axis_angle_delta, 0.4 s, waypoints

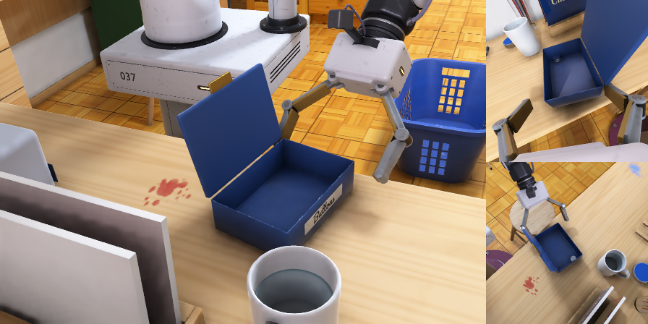R 276 361 31, 75 -16 -64, -24 -97 -5, 144. Camera 808 525 427, -72 -39 -57, -43 90 -8

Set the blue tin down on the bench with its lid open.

position: -0.3 -1.0 -0.8; rotation: -0.39 0.82 0.43 4.0
